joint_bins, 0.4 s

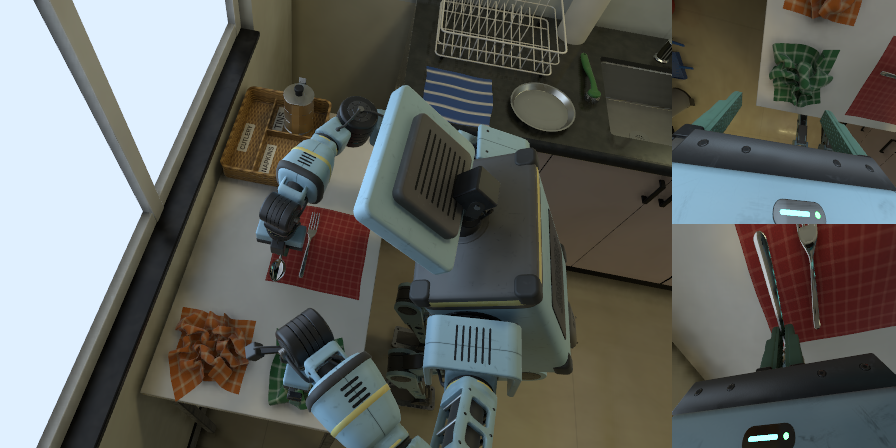R joints 134 6 -95 80 -80 91 -16, 525 19 70, 1 -5 -100, -100 1 -1, 6. L joints 18 124 37 115 127 -90 41, 404 333 227, 0 0 -100, 0 -100 0, 110. Torso joints 312. Base. Camera 369 554 1183, 3 -50 -87, -98 -19 7

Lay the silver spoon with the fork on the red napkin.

130 155 127 181 127 128 153 10 128 128 128 128 128 128 128 255 128 128 128 128
